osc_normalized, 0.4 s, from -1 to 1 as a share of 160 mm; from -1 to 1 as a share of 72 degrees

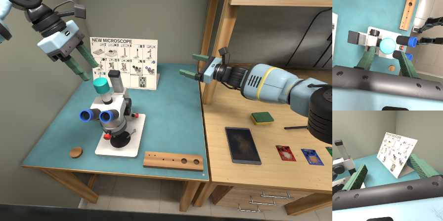R 737 -64 300, 53 85 -7, 84 -51 18, 102. L 531 257 390, 5 -35 -94, -100 1 -5, 56. Base. Head 3 47. Camera 134 4 648, 68 3 -73, 5 -100 0

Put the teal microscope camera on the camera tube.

[0.000, 0.000, 0.000, 0.000, 0.000, 0.000, -0.86, -0.013, 0.065, 0.267, 0.000, 0.000, 0.000, -0.01, 0.000, 0.000, 0.000, 0.000, 0.000]
